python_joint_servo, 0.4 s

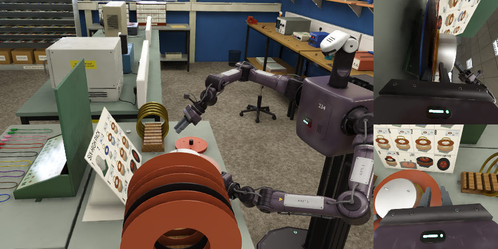R joints 101 61 -97 101 -57 -24 125, 650 -296 1017, 71 -3 -71, -3 -100 2, 24. L joints 44 36 -75 87 5 12 143, 600 -47 894, 53 -84 -7, 3 -6 100, 16. Torso joints 688. Base. Camera 1021 968 1680, -28 -85 -44, -95 30 2
right.servo_j([1.763, 1.069, -1.688, 1.771, -0.992, -0.421, 2.185])
right.gripper.move(0.024)
left.servo_j([0.765, 0.625, -1.302, 1.515, 0.085, 0.215, 2.493])
left.gripper.move(0.016)
torso.move(0.688)
base.move(0.000, 0.000, 0.000)

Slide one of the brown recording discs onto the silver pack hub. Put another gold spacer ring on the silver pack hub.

right.servo_j([1.793, 0.968, -1.724, 1.675, -1.118, -0.505, 2.117])
left.servo_j([0.729, 0.773, -1.315, 1.638, 0.123, 0.239, 2.508])
torso.move(0.686)
